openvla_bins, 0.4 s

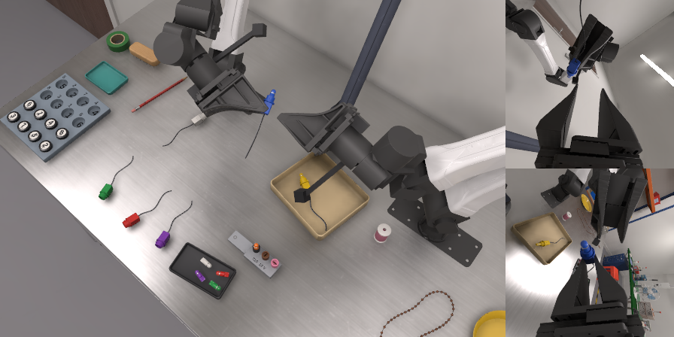R 18 -117 886, 63 78 -5, -1 -5 -100, 15. L 62 -88 838, -69 -71 17, -34 11 -93, 40. Camera 1739, -1 -51 -86

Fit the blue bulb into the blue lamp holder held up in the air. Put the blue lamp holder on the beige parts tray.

146 140 145 122 69 121 35 140 162 123 132 147 71 135
